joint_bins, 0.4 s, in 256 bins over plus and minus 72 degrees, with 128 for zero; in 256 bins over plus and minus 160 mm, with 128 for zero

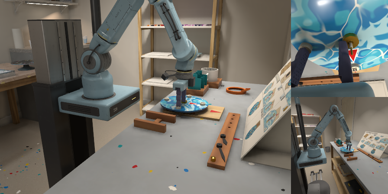R joints -5 32 -8 120 -2 33 -16, 494 -10 52, 0 -2 -100, 0 100 -2, 54. Torso joints 524. Base. Camera 766 -926 364, -42 86 -30, 90 43 -1

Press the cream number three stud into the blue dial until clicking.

123 124 123 128 123 132 132 193 129 128 128 128
